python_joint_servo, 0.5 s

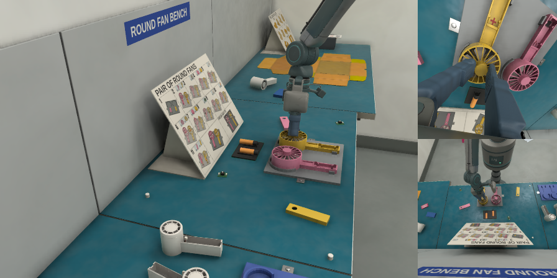R joints 11 53 96 17 35 -38, 595 -66 66, -2 18 -98, -21 96 18, 25. Torso joints 256. Base. Camera 323 978 594, 43 -77 -46, -88 -47 -3
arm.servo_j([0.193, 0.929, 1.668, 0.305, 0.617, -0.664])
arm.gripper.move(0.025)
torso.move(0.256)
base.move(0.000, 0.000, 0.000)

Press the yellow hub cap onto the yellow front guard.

arm.servo_j([0.192, 0.958, 1.658, 0.311, 0.601, -0.671])
arm.gripper.move(0.015)
